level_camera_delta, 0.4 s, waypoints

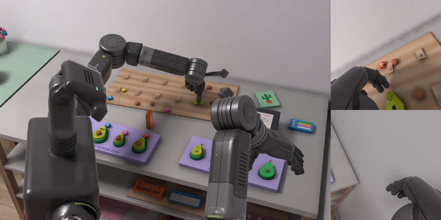R 214 707 644, 0 100 0, 98 0 21, 96, tips 15 -12 123, 21 106 124, 4 106 125, -13 107 122, -28 104 102. L 98 994 1298, -1 100 0, -3 0 -100, 62, tips 15 -8 125, 24 -85 125, 6 -85 125, -10 -40 66, -22 -39 60. Base. Camera 1034, -2 63 77, 100 3 0

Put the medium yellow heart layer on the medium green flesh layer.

R500500500500500500500 L501516500500500500499t500500500i500501500r499500500l500500500 B500500500
